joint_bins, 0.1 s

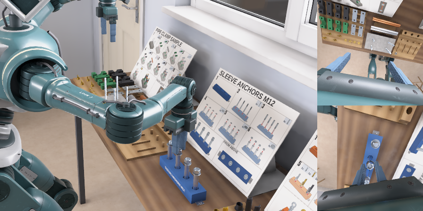R joints 81 62 -84 102 -94 89 102, 453 -321 869, -1 0 -100, 89 45 -1, 26. L joints 116 55 -87 106 -69 108 -125, 402 253 1089, 0 0 -100, 0 -100 0, 110. Torso joints 336. Base. Camera -84 -1330 1547, 38 82 -42, 92 -40 4

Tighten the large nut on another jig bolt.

128 129 127 128 129 126 83 60 128 128 128 128 128 128 128 255 128 128 128 128
